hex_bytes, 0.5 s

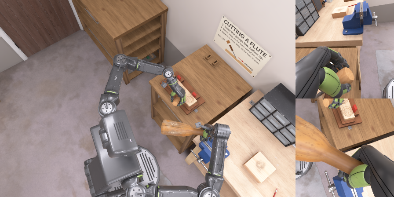R 275 1180 294, -24 89 -39, 20 44 87, 0, tips 13 52 117, 20 40 121, 5 35 117, -11 44 118, -27 47 108. L 156 1298 563, -15 91 -38, -89 4 46, 32, tips 7 -20 124, 22 -66 125, 4 -68 125, -13 -67 122, -27 -65 109. Base. Camera 2278, -2 91 42, 100 2 0

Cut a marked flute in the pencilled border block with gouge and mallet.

8017F9800800800800FFF80080080080080080080080080080080080080080080083780E7ED800800800D237F4809809800800800800800800800800800800800800800800800
